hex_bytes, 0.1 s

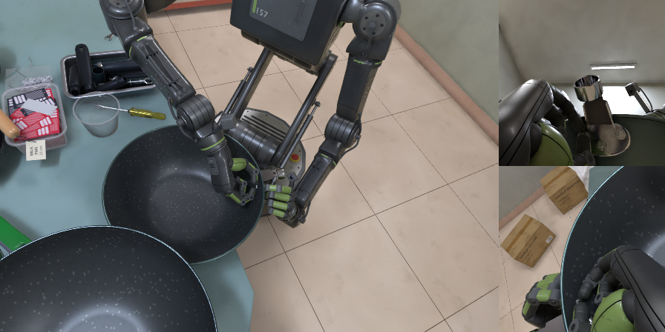R 123 667 368, 86 52 1, -21 38 -90, 0, tips 17 35 106, 19 55 108, 7 44 67, -10 42 59, -22 41 54. L 123 665 368, -91 -42 -2, -40 86 31, 0, tips 18 -36 107, 18 -57 108, 6 -45 63, -10 -43 56, -22 -42 51. Camera 750, 13 83 54, 99 -16 0

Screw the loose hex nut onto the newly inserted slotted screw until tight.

800800800800800800FFF800800800800800800800800800800800800800800800800800800800800800FFF7D49348D07BC6E28D1800800800800800800800800800
